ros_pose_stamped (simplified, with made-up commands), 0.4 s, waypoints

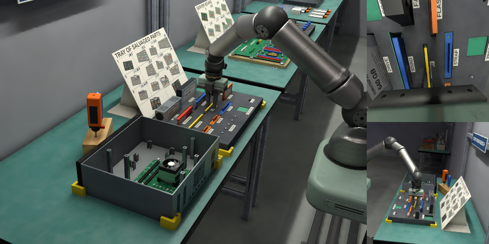R 590 -196 54, 0 0 -100, -100 3 0, 18. Base. Camera 92 1221 800, 35 -80 -49, -91 -42 3
pose: {position: {x: 0.5898, y: -0.1956, z: 0.0543}, orientation: {x: -0.698, y: 0.716, z: 0.000, w: 0.000}}
gripper: {position: 0.0178}
base: {forward: 0.0000, left: 0.0000, turn_left: 0.000}

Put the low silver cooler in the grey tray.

pose: {position: {x: 0.5898, y: -0.1947, z: 0.0674}, orientation: {x: -0.698, y: 0.716, z: 0.000, w: 0.000}}
base: {forward: 0.0000, left: 0.0001, turn_left: 0.000}
